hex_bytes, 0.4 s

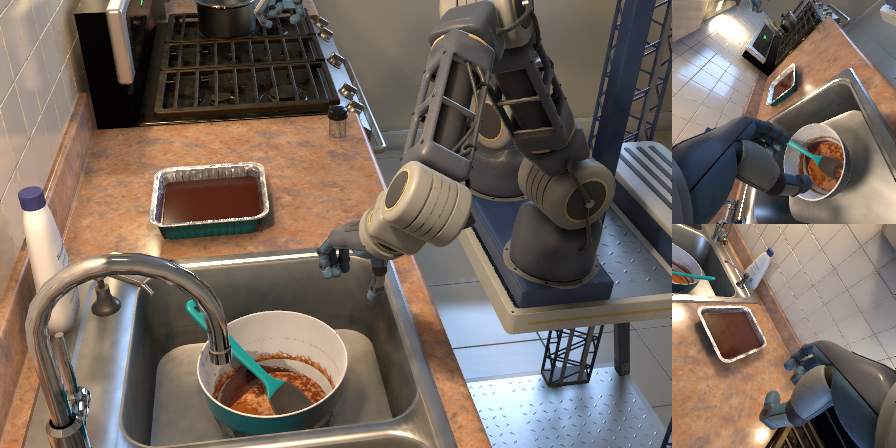R -107 446 1364, 0 100 0, -90 0 -44, 23, tips 14 15 90, 14 64 91, 5 37 62, -8 33 55. L 25 578 746, -6 100 7, 63 9 -77, 49, tips 12 -9 105, 17 -70 105, 3 -70 105, -10 -70 102. Camera 1654, 0 55 84, 100 0 0

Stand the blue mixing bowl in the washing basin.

800800800800800800B7580080080080080080080080080080080080083780F70A800800800616800800800800800800800800800800800800
